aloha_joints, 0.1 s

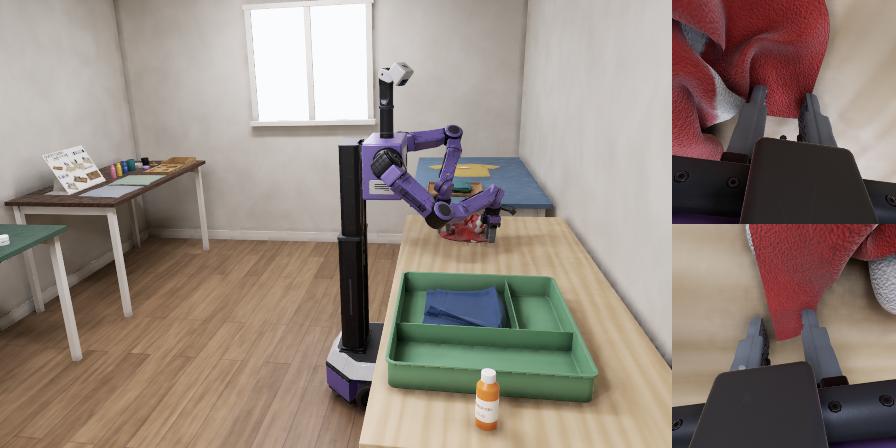R joints 45 13 124 80 -93 -115 -107, 509 -19 18, -3 12 -99, -26 96 13, 31. L joints 100 27 49 128 -89 -66 45, 303 86 17, 0 0 -100, -97 -23 0, 30. Torso joints 775. Base. Camera 307 -2420 831, -19 93 -30, 98 19 -4
[1.751, 0.474, 0.852, 2.242, -1.553, -1.148, 0.777, 0.32, 0.788, 0.227, 2.160, 1.397, -1.620, -2.004, -1.861, 0.33, 0.775, 0.000, 0.000, 0.000]

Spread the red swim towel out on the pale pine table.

[1.744, 0.472, 0.847, 2.238, -1.564, -1.144, 0.779, 0.32, 0.787, 0.225, 2.158, 1.391, -1.627, -1.996, -1.868, 0.33, 0.775, 0.000, 0.000, 0.000]
